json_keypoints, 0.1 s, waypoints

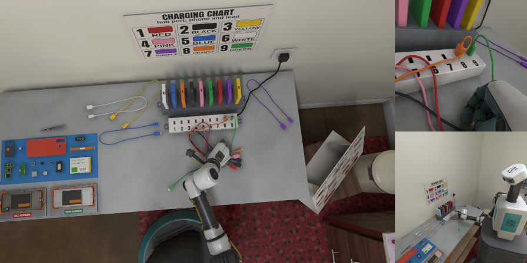R 476 -378 823, 25 6 -97, 35 -94 3, 7, tips 17 31 107, 18 63 108, 6 43 74, -10 40 66, -22 39 59. Base. Camera 368 -270 2091, 16 -6 -99, -41 -91 -1
{"arm": {"points": [445.5, -385.5, 938.5, 471.3, -365.5, 822.2, 480.4, -390.4, 823.0], "thumb": [17.2, 31.3, 106.7], "index": [17.9, 62.7, 108.0], "middle": [5.8, 43.1, 74.2], "ring": [-10.0, 40.3, 65.9], "little": [-21.8, 39.3, 59.3]}, "base": [0.0, 0.0, 0.000]}

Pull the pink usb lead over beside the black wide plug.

{"arm": {"points": [447.6, -385.0, 928.5, 473.4, -365.0, 812.3, 482.6, -389.5, 813.1], "thumb": [17.0, 30.9, 106.9], "index": [17.7, 62.8, 108.1], "middle": [5.7, 43.1, 74.3], "little": [-21.0, 39.3, 58.9]}, "base": [0.7, -0.1, -0.001]}
